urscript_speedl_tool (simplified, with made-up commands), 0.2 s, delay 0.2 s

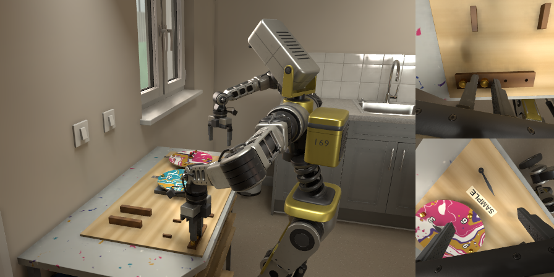R 63 511 1578, 0 100 0, 71 0 -70, 110. L -31 620 943, 0 100 0, 50 0 87, 24. Base. Camera 651, 0 30 95, 100 -1 0

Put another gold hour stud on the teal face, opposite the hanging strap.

right: speedl(in_tool([0.000, 0.000, 0.000, 0.00, 0.00, 0.00]), a=5)
right: rq_move(0)
left: speedl(in_tool([0.000, 0.000, 0.000, 0.00, 0.00, 0.00]), a=5)
left: rq_move(254)
set_base([0.000, 0.000, 0.00])
